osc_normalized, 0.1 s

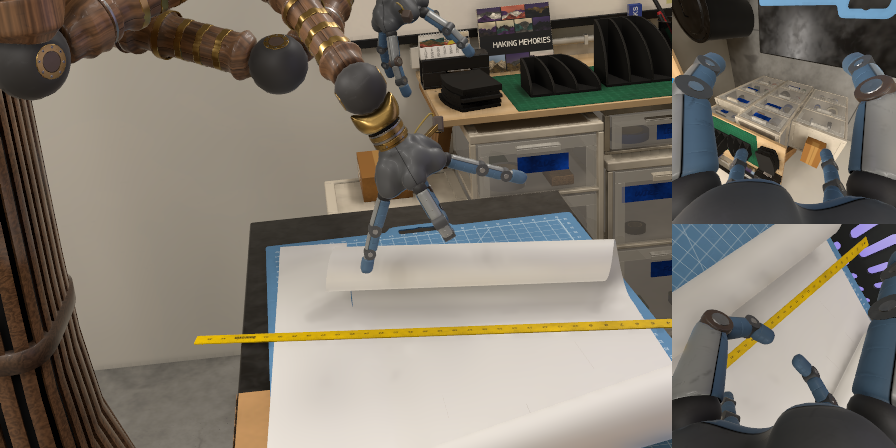R 718 -267 189, 44 -2 -90, 1 -100 3, 42, tips 0 -31 163, 146 0 158, 0 31 163, -146 0 157. L 779 383 324, 43 8 -90, -55 -76 -34, 195, tips 0 110 179, 110 0 179, 0 -110 179, -110 0 179. Camera 514 -1871 854, 1 93 -37, 99 -5 -9

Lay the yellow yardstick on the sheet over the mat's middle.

[0.001, 0.003, 0.008, -0.005, -0.012, -0.002, 0.56, 0.000, 0.000, 0.000, 0.000, 0.000, 0.000, 0.000, 0.000, 0.000, 0.000, 0.000, 0.000, 0.000, -0.001, 0.000, 0.000, 0.000, 0.000, -1.00, 0.000, 0.000, 0.000, 0.000, 0.000, 0.000, 0.000, 0.000, 0.000, 0.000, 0.000, 0.000]
